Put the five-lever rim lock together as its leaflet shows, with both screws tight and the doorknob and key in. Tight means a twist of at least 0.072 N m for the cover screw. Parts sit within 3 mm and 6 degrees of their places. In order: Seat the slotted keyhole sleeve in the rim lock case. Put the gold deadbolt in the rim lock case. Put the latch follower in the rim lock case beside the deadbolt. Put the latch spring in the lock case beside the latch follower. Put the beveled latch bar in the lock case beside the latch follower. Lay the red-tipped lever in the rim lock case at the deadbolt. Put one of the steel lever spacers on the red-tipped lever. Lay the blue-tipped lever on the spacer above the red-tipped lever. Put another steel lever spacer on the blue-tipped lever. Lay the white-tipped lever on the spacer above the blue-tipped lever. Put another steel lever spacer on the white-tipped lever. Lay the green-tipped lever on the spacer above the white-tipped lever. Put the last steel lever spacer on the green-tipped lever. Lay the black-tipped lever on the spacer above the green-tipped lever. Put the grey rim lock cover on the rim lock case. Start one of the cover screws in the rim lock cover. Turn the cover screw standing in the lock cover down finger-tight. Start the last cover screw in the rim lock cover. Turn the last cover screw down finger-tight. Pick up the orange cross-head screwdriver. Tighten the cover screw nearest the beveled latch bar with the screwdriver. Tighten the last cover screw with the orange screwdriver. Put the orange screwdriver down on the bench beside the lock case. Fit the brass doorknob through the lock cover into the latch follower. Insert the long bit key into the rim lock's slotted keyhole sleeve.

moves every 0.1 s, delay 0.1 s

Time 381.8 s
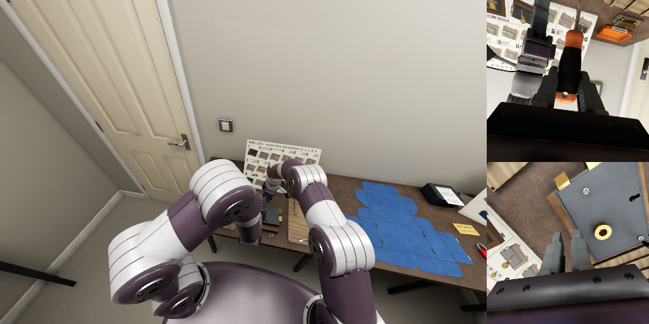C545 R536691369500600499448499415015e543585319 L513649350512548587401501513032e492555290

hold
hold
R501499489501510500500
R503499478501521500500
R505499468500530500500
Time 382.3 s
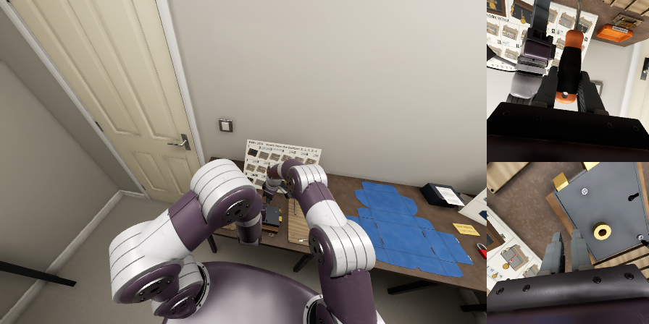C545 R537691366500600500439500421015e543582317 L513649350512548587401502513032e493555289

R506499461499537500500
R506500458500541500500
R506500459500541500500
R506499459499540500500
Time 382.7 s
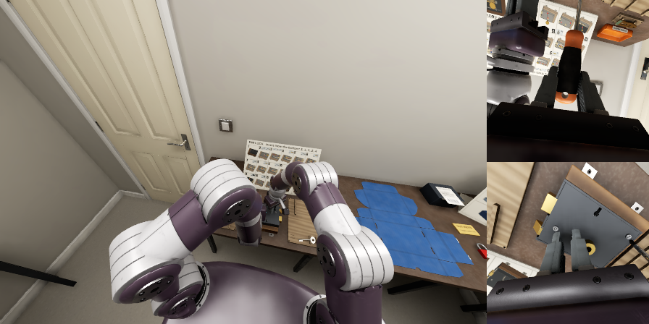C545 R539691351500600501407501464015e544574311 L513649350512548587401502513032e493555290

R506499460499538500500
R504500468499530500500
R503500478499521500500
R502499489500511500500
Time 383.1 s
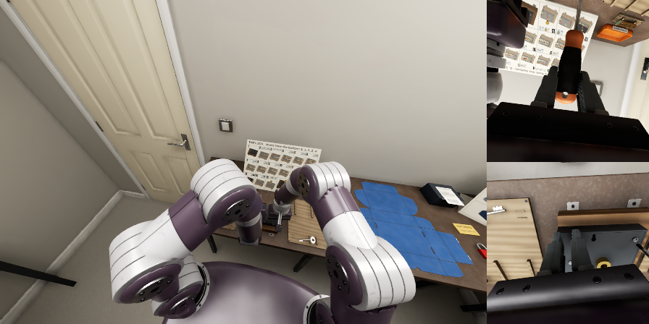C545 R541691336501600500401501514015e545569306 L513649351512548587401502513032e493555290

R500499496
hold
hold
L499503497
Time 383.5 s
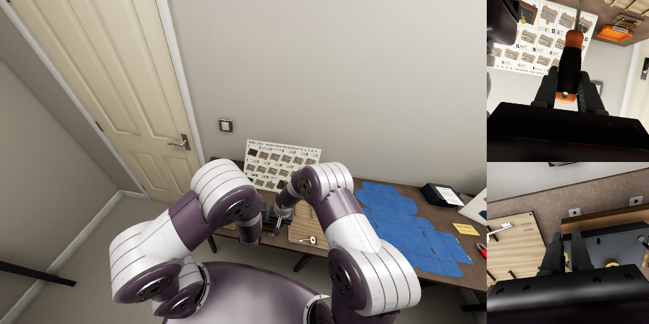C545 R542691334501600500402501520015e545569305 L513649351512548587401502513032e493555290

L499506496500499501500
L499507497
L500507498500501500500
L500504499500508500500
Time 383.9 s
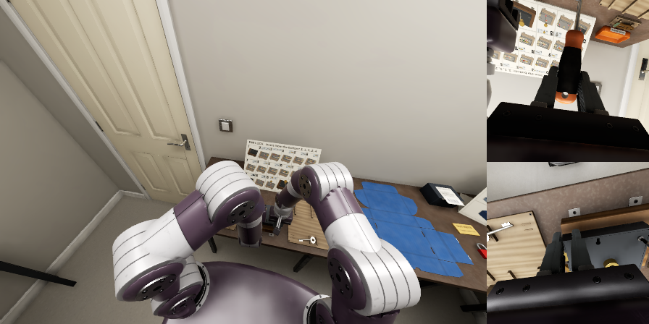C545 R541691334501600500402501520015e545569306 L512652350511548587401501512032e495557291

L499503499500515500500
L499503500499518501500
L500503500499519501500
L500503499499519502500
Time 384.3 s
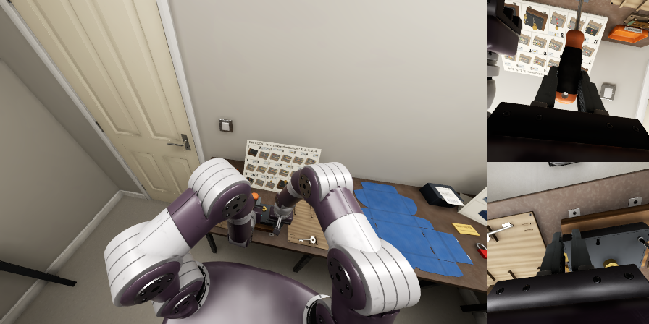C545 R542691335501600500402501520015e545569306 L513652350530547583406502534032e487557295

L500503499500519502500
L500503499500519502500
L500503498500519502500
L500503498500519502500
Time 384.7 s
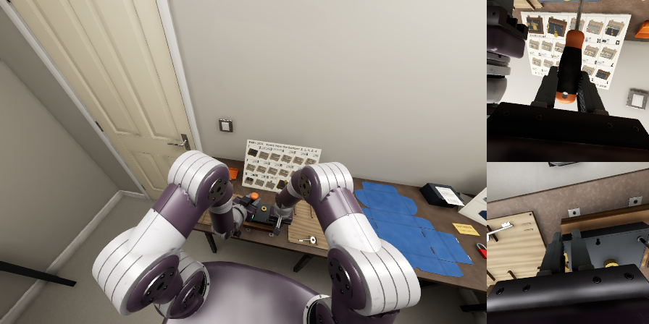C545 R542691335501600500402501520015e545569306 L513652350552547571419502559032e477557301

L500503499500519502500
L500503499500519502500
L500503498501520502500
L500503498501520502500
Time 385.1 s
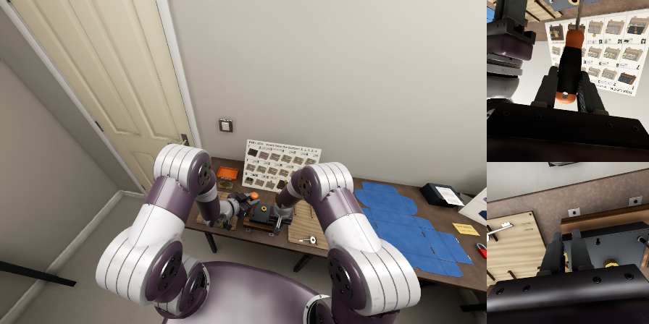C545 R542691334501600500402501520015e545569306 L514652350570547554438502579032e469557307

L500503498501520501500
L500503498501519501500
L500503499502520501500
L500503499502520501500
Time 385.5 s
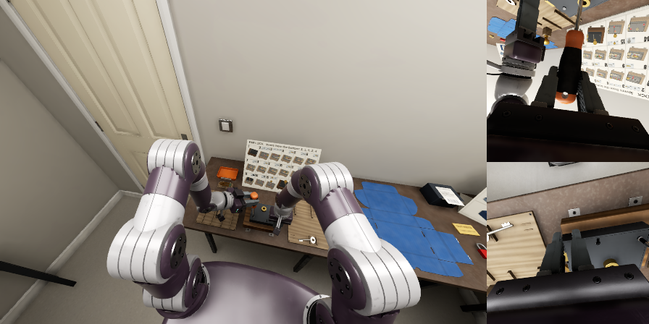C545 R542691334501600500402501520015e545569306 L514652350582547532463502593032e464558314

L500503499502520501500
L501503499502518501500
L501503498502515501500
L501503498503510501500
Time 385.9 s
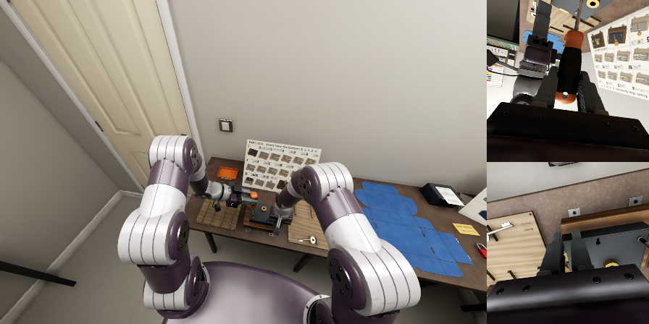C545 R542691334501600500402501520015e545569306 L513652350587548511486502599032e462560319

hold
L501503499502502500500
hold
hold
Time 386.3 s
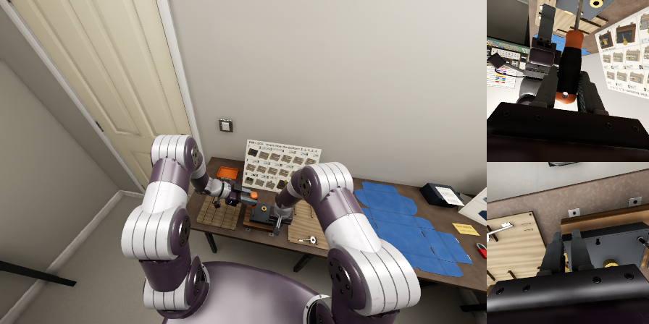C545 R542691335501600500402501520015e545569306 L513652350588547505494501600032e462561321

hold
hold
R501500500
R502500500
hold
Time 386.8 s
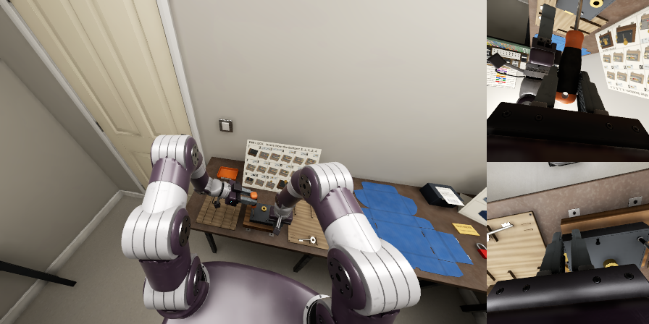C545 R542691335501600500402501520015e546569306 L513652350588547505494501600032e462561321

hold
hold
hold
L501503500501505501500
L501503500501509501500
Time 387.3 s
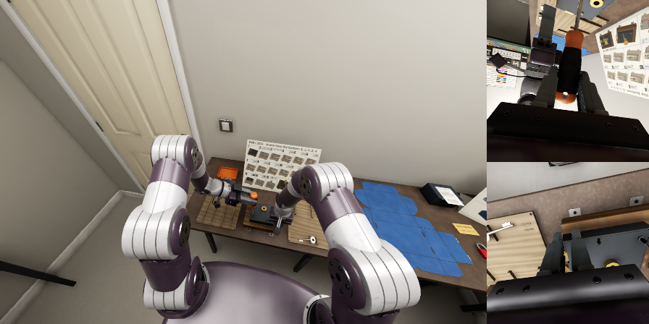C545 R542691335501600500402501520015e546569306 L513652350588547504495501600032e462561321

L501503499502511501500
L501503499502510500500
hold
L501503498502503500500
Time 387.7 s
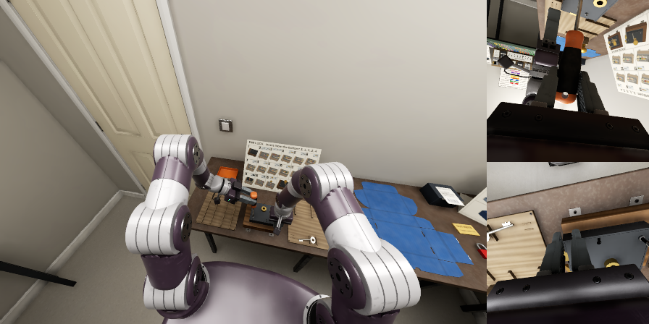C545 R542691335501600500402501520015e545569306 L513652350588548493507501600032e462563323

hold
L502503499
R501498500 L502502499501501501500
R505490502 L502498499501494500500
